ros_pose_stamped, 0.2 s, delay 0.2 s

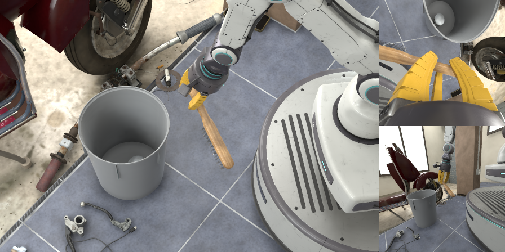R 442 -168 348, 29 -13 -95, 74 -60 31, 31. Camera 580 711 1687, -8 -51 -86, -99 13 1
pose: {position: {x: 0.4417, y: -0.1679, z: 0.3479}, orientation: {x: 0.887, y: 0.433, z: 0.104, w: 0.123}}
gripper: {position: 0.0307}

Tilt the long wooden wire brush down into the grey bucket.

pose: {position: {x: 0.4913, y: -0.1719, z: 0.4103}, orientation: {x: 0.811, y: 0.535, z: 0.135, w: 0.194}}
gripper: {position: 0.0154}
